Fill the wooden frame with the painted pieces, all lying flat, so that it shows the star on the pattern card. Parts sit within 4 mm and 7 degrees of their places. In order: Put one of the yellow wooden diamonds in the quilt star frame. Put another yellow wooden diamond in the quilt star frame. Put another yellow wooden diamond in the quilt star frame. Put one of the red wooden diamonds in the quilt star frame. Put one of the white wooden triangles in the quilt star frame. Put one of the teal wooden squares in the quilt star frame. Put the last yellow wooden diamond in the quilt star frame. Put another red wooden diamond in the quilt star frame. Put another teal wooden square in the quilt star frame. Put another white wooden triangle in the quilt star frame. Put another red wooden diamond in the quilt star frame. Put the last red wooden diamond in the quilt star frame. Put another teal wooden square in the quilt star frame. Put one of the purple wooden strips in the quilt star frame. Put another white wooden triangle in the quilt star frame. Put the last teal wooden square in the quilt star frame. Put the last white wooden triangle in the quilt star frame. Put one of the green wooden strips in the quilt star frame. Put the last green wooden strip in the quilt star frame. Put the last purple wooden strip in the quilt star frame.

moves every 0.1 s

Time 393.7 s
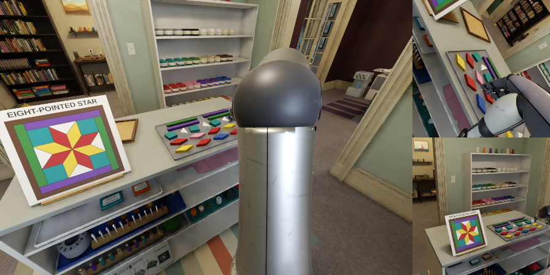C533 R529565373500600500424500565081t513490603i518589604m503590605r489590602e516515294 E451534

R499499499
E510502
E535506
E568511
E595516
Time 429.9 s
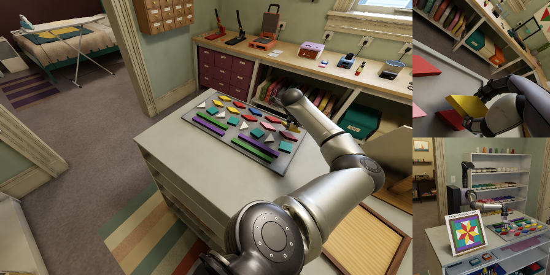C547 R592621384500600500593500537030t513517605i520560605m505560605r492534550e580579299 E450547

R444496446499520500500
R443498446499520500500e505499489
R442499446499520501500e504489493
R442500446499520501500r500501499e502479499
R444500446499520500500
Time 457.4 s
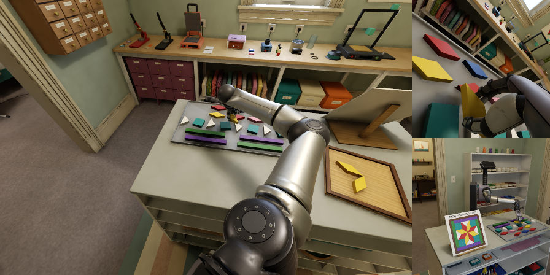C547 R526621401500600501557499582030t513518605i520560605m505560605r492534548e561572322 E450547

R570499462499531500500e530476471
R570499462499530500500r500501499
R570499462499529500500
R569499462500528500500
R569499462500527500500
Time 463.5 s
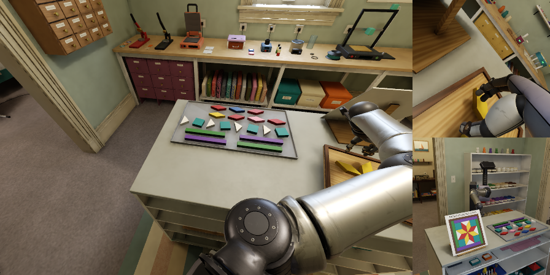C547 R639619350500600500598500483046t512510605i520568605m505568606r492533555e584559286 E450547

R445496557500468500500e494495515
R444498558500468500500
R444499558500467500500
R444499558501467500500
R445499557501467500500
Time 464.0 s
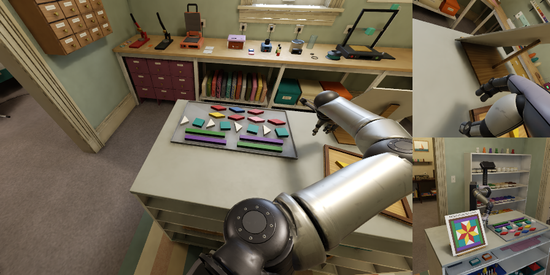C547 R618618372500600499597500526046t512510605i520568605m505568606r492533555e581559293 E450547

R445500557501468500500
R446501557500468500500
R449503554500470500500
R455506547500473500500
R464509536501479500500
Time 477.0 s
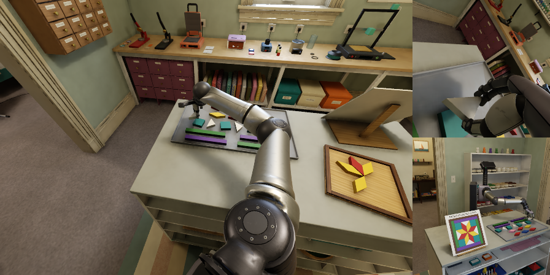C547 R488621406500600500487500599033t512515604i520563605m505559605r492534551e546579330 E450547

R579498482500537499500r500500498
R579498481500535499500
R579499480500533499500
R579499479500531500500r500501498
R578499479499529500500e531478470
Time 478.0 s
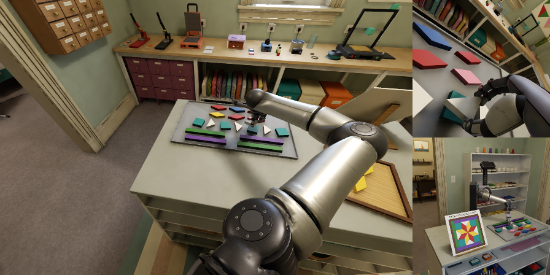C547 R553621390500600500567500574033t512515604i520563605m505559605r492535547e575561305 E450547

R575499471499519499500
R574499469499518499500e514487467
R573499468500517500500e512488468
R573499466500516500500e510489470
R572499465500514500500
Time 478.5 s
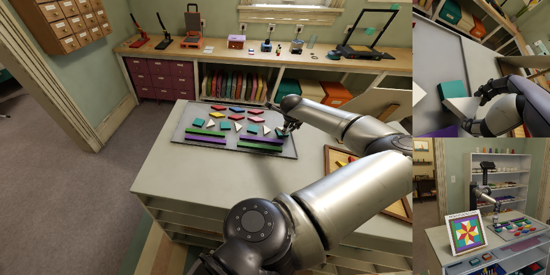C547 R589621376500600500586500550033t513515604i520563605m505559605r492536547e582556291 E450547

R572499464500513500500
R571499463500512499500
R571499462500511499500
R570499462500510499500
R569499461500508500500
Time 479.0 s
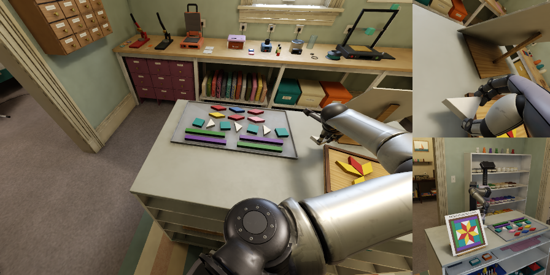C547 R617621362500600500593500536033t513515604i520563605m505559605r492536547e585556279 E450547

R568500461500506500500
R564501463500505500500
R557502467
R545503474500502499500
R532504481
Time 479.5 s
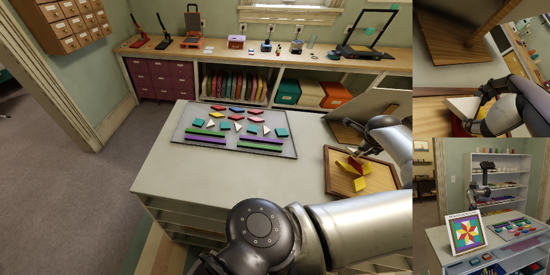C547 R647622346499600500596501528033t513515604i520563605m505559605r492536547e587562275 E450547

R518503489
hold
hold
hold
Rt500508499m500501500
hold
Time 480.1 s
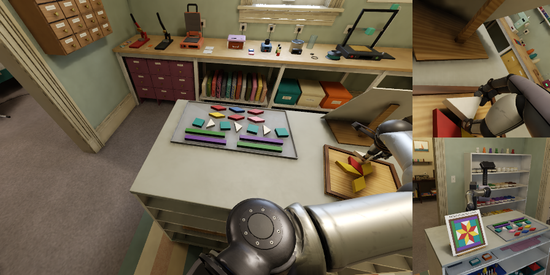C547 R652623343500600500596500528033t513515604i520563605m505559605r492536547e587564275 E450547

R497498500
hold
R497498500
hold
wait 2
R499504500503500500500
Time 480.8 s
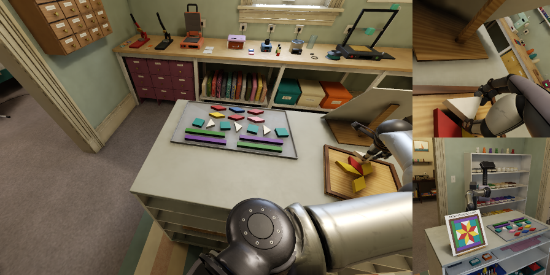C547 R652623343500600500596500527033t512516604i520563605m505560605r492536547e587563274 E450547

R499509500505500500500
R499512499505500500500
R499512499
R498507499
R498503497
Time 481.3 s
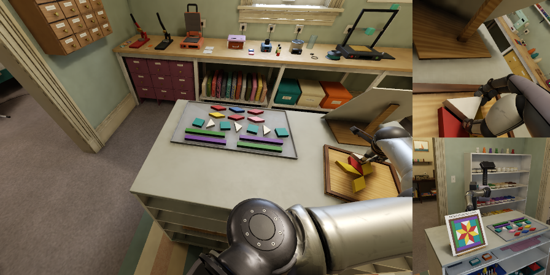C547 R652627343500600505596499527033t512516604i520563605m505560605r492536547e588566273 E450547

R497500496
Rt502506499i499494499
R498499497t501502500i500498500
Rt500499500i500501500m500501500
Rt500498500i500502500m500503500
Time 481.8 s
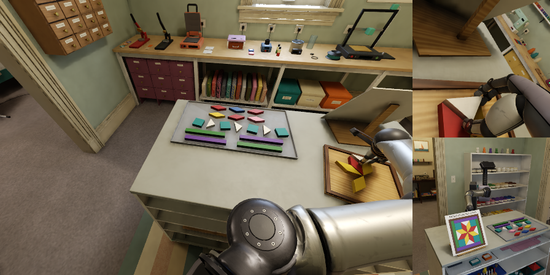C547 R652628342500600505596499527035t512515604i521564606m505560605r492536547e588565272 E450547

Rt500497500i500503500m500504500
Rt500496500i500504500m500505500
Rt500497500i500503500m500505500r500500501
Ri499501500m500504500r500499504
Rr500498505
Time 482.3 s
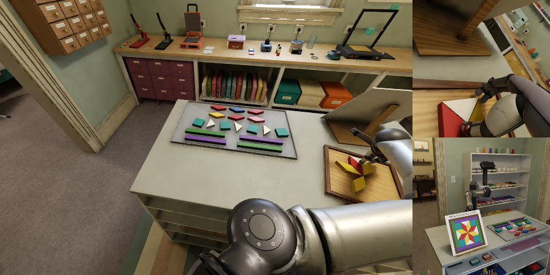C547 R652628342500600505596499527044t512511604i521568606m505566605r492535548e588565272 E450547

Rt501500500r500498505
Rr500499504
Rr500500503
hold
hold
R498496500t500497500i500503499m500504500r500500501
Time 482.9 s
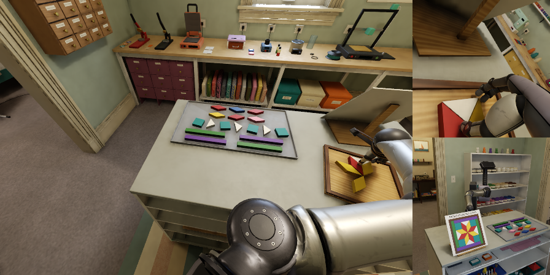C547 R652628342500600505596499527044t513511604i520568606m505567605r492534555e588565272 E450547

R497492501t500496500i500504499m500505500
R493486505497500500500t500492500i500507500m500508500
R487481512494501500500
R476480524
R465481535497503500500
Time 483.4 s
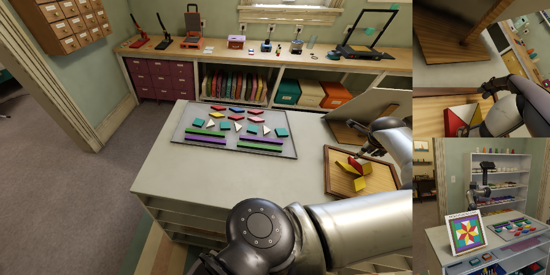C547 R647621347500600501596500527060t512503604i520575605m505576605r492534556e587562275 E450547

R453486544499503500500
R446490549500504499500
R442494550500504499500
R440497549500504500500
R438499547500504500500
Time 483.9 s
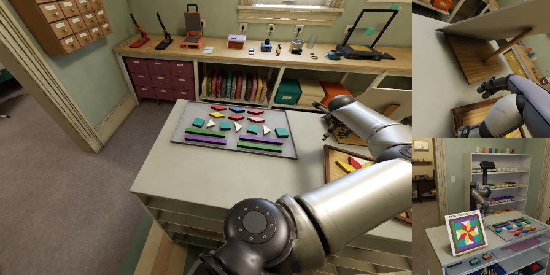C547 R624618367500600500598500521060t512503604i520575605m505576605r492534556e583558288 E450547

R435500545500504500500e484502539
R433500542500503500500e482503539
R432500539500503500500
R430500535500503500500
R429499532500504500500
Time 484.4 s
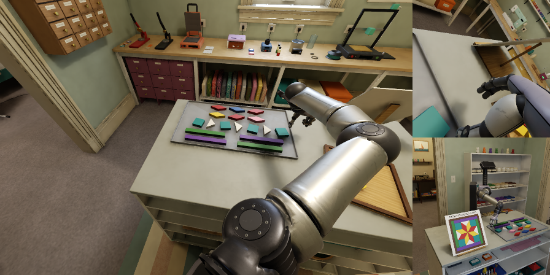C547 R595618385500600500599500516060t512503604i520575605m505576605r492534556e576560304 E450547

R427499528500504500500
R426499526
R425500522500503500500
R424500519500503500500
R423500515500504500500
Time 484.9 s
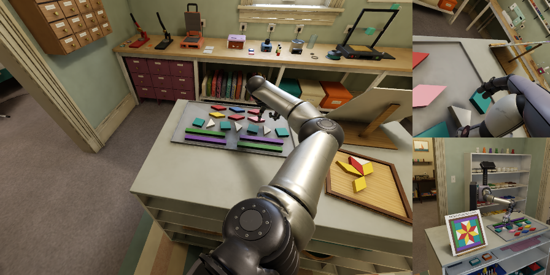C547 R563618395500600500599500511060t512503604i520575605m505576605r492534556e565569318 E450547

R423500512500504500500
R423501508500503500500
R424502506500503500500
R429504504500503500500
R437506502500503500500
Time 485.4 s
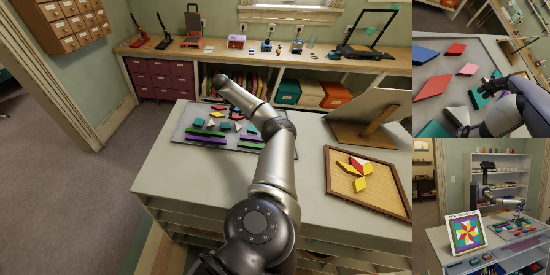C547 R531619398500600499600500505060t512503604i520575605m505576605r492534556e547578330 E450547

R451509501
R465510500501502500500
R481508499
hold
hold
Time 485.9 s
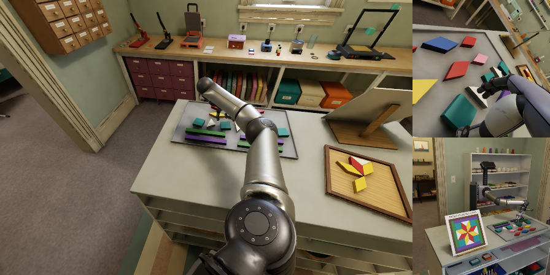C547 R520623398500600500600500503060t512503604i520575605m505576605r492534556e537582333 E450547

hold
hold
hold
hold
R501499498
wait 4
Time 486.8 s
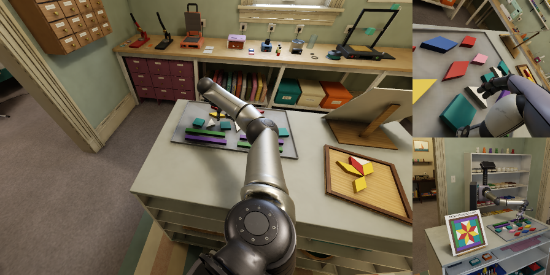C547 R520623398500600500600500503060t512503604i520575605m505576605r492534556e537582333 E450547

R499505499
R499512499
R500518499
R500520500t500503500i500498500m500497500
R500517499t500506500m500498500r500500499
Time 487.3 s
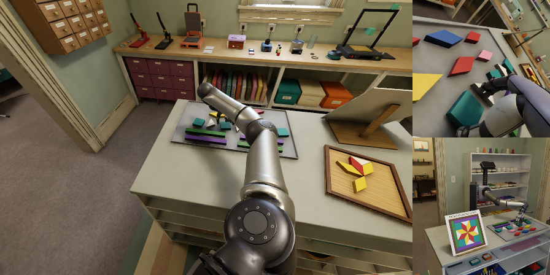C547 R520629398500600500600500503058t512504604i520574605m505575605r492534556e537583333 E450547

R500513499t500504500i500497500m500497500r499500500
R500507499t500506500i500495500m500495500r499500500
Rt500505500r500500501
Rt500505500i500495500m500495500r501500500
Rt500499500i500495500m500495500
Rt500502500i500499500m500499500
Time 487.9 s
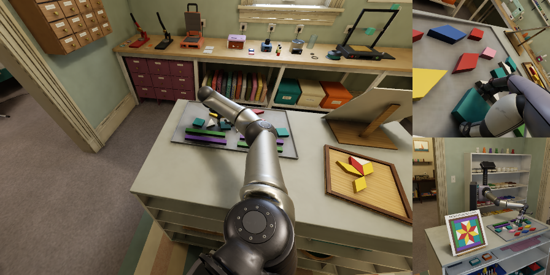C547 R520632398500600500600500503047t513509604i520569606m505569605r492534556e536584333 E450547

Rt501509500i500498500m500498500r500500498
Rt501516498i500496499m500496499r500500497
R500497499t501516498i499494499m500495499
R500487499t501515498i499492499m500492499r500500498
R503477497r500500498
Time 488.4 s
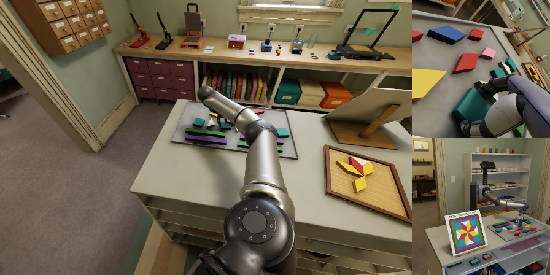C547 R520631398500600500600500503045t513512604i520569605m505569605r492534553e537584333 E450547

R517472491500502500500r500500498
R536474482500504500500r500500498
R556482475500507500500
R568489469500508500500t500515498m500492498r500500498
R573494467499509500500
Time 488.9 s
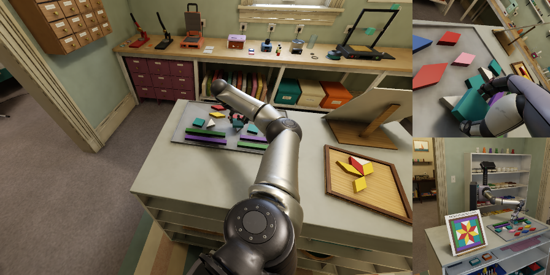C547 R536622391500600500600500497045t513512604i520569605m505569605r492534550e552577327 E450547

R574496465499509500500
R574498466499509500500r500501498
R574499466500509500500
R574499466500509500500e532474461
R573498466500509500500e527476461
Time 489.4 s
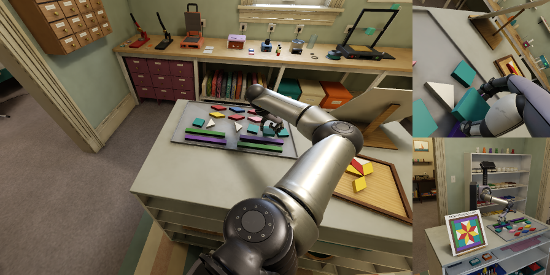C547 R569622377500600500599500483045t513512605i520569605m505568605r492535547e572565311 E450547

R573498466500509500500r499501500e522480464
R573498467500509500500e518485467
R574499467500509500500e515488469
R574499467500508500500
R574499466500508500500
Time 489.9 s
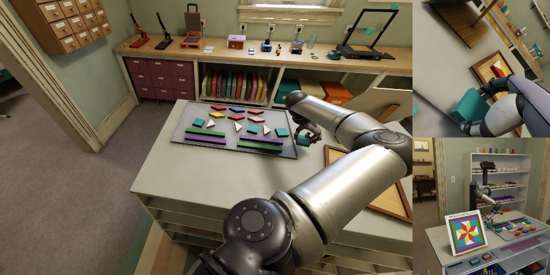C547 R598622365500600500596500472045t513512605i520569605m505568605r491536547e580558296 E450547

R572499467500508499500
R567500469500508499500
R560501472500508499500
R548503477500506499500
R535504483500504499500
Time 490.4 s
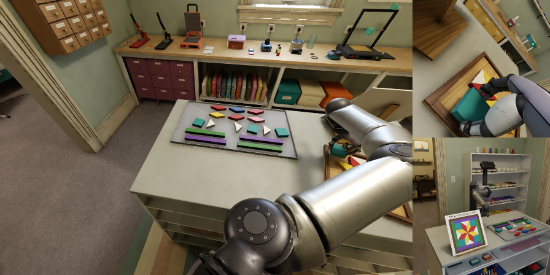C547 R628622352500600500592500460045t513512605i520569605m505568605r491536547e583560290 E450547

R519503491
R508501496500501500500
hold
hold
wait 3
R497499500
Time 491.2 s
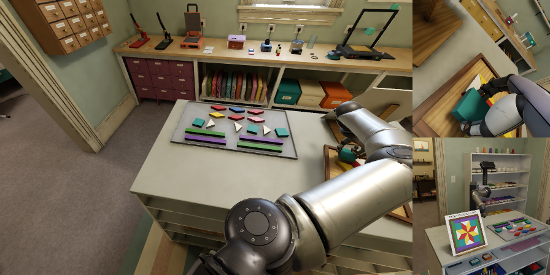C547 R635624349500600500591500458045t513512605i520568605m505568605r491536547e583562290 E450547

R497499501
hold
hold
hold
R498502500
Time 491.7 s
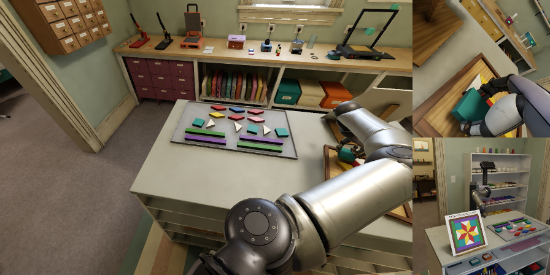C547 R635624349500600500591500458045t513512605i520568605m505568605r491536547e583562290 E450547

R498505500
R498509501
R499510500
R499507499
R499503498
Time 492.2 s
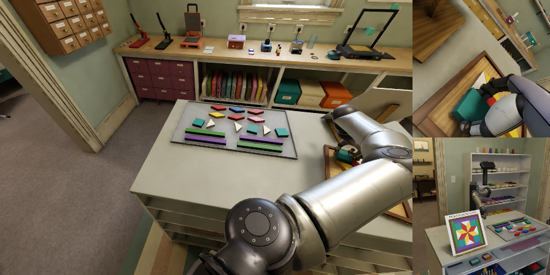C547 R635627349500600500591500458045t513512605i520568605m505568605r491536547e583563291 E450547

R499500497
R500499497t500511499i500494500m500494499
Rt500504500i500498500m500498500
R499499499t500499500i500501500m500501500
Rt500498500i500503500m500502500
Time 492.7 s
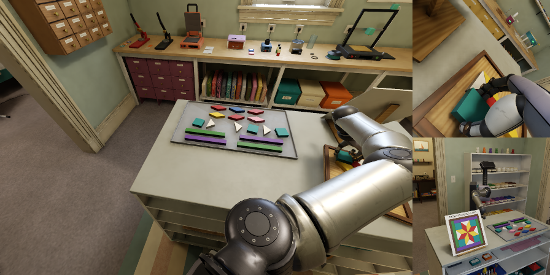C547 R635628348500600500591500458047t513510605i520569605m505569605r491536547e583563291 E450547

Rt500498500m500502500
hold
Rt500498500i499500500r500500501
Rt500499500i500499500r500499504
Rr501498505
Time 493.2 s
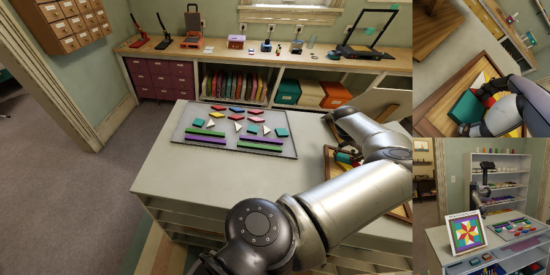C547 R635628348500600500591500458051t513508605i520571605m505571605r491535550e583563290 E450547

Rr501498505
Rr500499504
Rr500500503
Rt500497500i500504500m500503500
R498496499
R497492500m500503500
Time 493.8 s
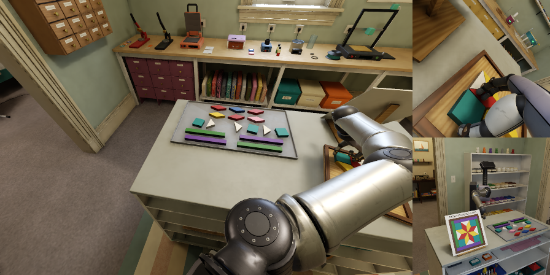C547 R635627348500600500591500458055t512506605i520573605m505573605r492534555e583563290 E450547

R492486503500498499500
R483481509500495499500
R468479518500490499500e497485500
R454481526500485500500t500503500i500496500m500496500
R441486533500481500500t500504500i500495500m500495500
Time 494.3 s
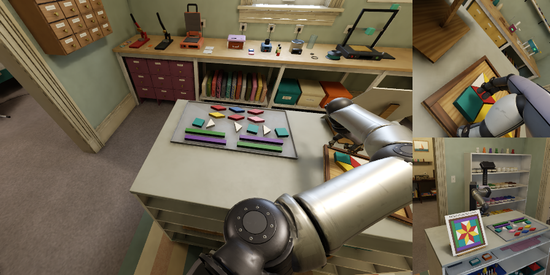C547 R628621352501600500594499465057t512505605i520574605m505574605r492534555e582558290 E450547

R434491537500479500500i500495500m500495500
R430495539500478500500t500501500i500499500m500499500
R428498540500478501500t500505500i500498500m500498500
R428500540499477501500t500502500i500499500m500499500
R428500540500477500500t500504500i500497500m500497500e488507528
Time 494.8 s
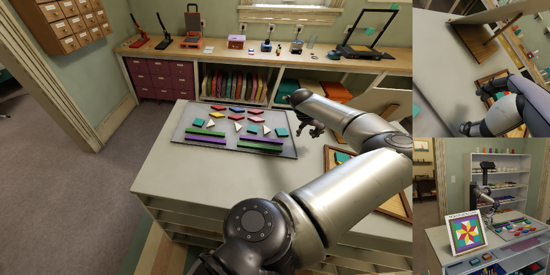C547 R597618370500600500600500499046t513511605i520569605m505569605r492534555e580557296 E450547

R429500540500477500500t500499500i500499500m500499500e485506530
R429500539500477500500t500499500m500501500
R429500539500477500500i500501500m500501500
R429500539500477500500
R429499540500478501500
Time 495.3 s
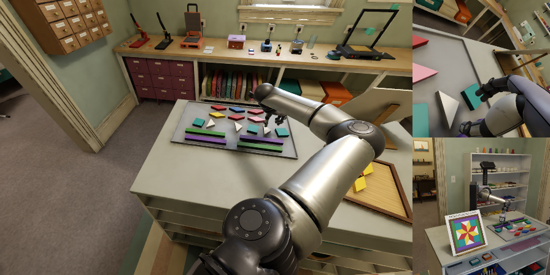C547 R567618387501600499594499533046t513510605i520568605m505568605r492534555e573562309 E450547

R429499540500478501500
R429499540501477501500
R429500539501477500500
R429501539501477500500
R430502538501478500500
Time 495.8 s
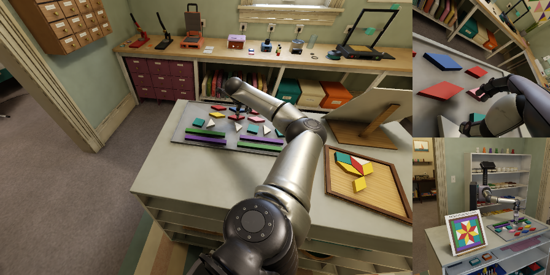C547 R536619404500600499578500563046t513510605i520568605m505568605r492534555e558574324 E450547

R434504536501479500500
R441506532501481500500e451521521
R454509525501485500500e459516515
R468512517500489500500
R483509509501494500500
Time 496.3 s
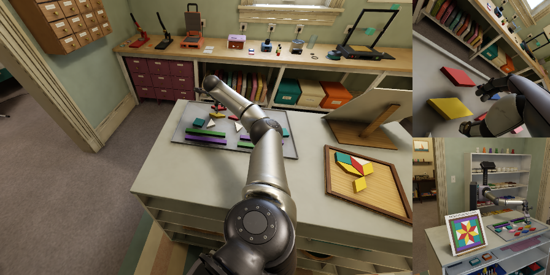C547 R513622417500600499559501581046t513510605i520568605m505568605r492534555e539582333 E450547

hold
hold
hold
R500499499
R500500499
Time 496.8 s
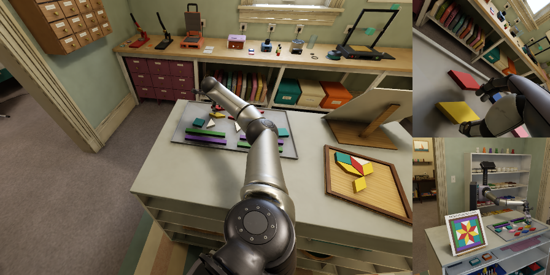C547 R511623418500600500557500582046t513510605i520568605m505568605r492534555e537582333 E450547

R500505499
R500512499
R501518499
R501520499t500503500i500497500m500497500
R500518499t500505500i500498500
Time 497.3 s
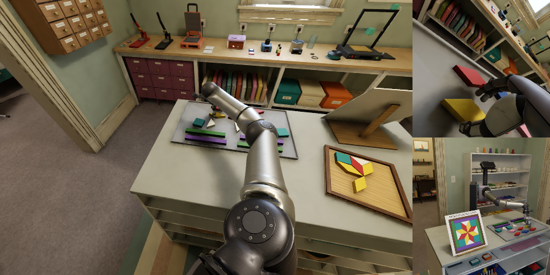C547 R511630418500600500557500582043t513511605i520567605m505567605r492534555e537584333 E450547

R500513498t500503500i500497500m500497500
R500507498t500505500i500495500m500495500
Rt500505500i500495500m500495500
R500500499i500495500m500495500
Rt500505500i500495500m500495500
Rt500501500i500499500m500499500
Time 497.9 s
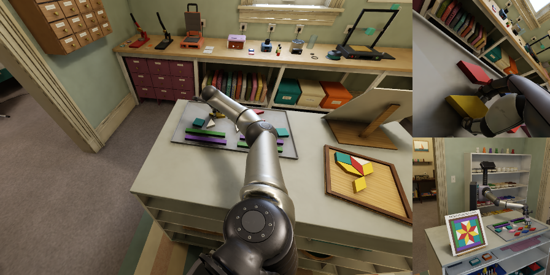C547 R511633418500600500557500582032t513516605i520561606m505561606r492534555e537585333 E450547

Rt500507499i500498500m500497499
Rt501513497i499496499m500495498r500500498
R500497499t501516496i499493498m500493497
R500487499r500500497
R503475497t501515496i499491498m500491497
R518469490500501500500m500492498r500500498
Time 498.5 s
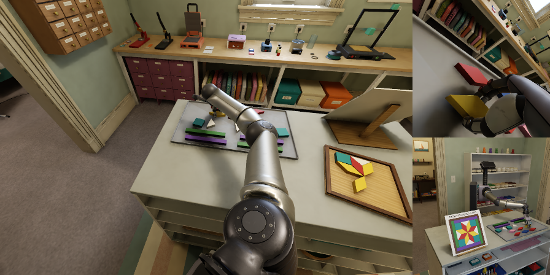C547 R511631418500600500557500582030t513518604i520561605m505561605r492534553e537583333 E450547

R536470481500503500500r500500498
R556478473500504500500
R568486467500505500500i500492499r500500498
R574493464500506500500
R575497463499506500500r500501498e551464460
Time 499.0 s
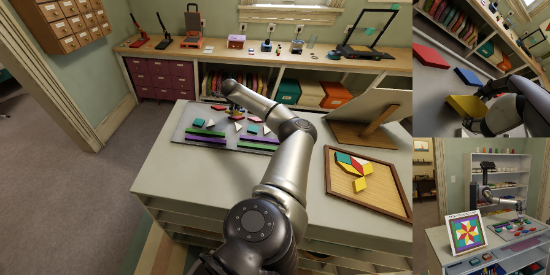C547 R534621408500600501562499579030t513518604i520560606m505560605r492534549e559573323 E450547

R575498463499506500500e543463458
R575498463499506500500e536464457
R574498463500506500500e530469457
R575499463500506501500r500501499e526475457
R575499464500506500500e521480459
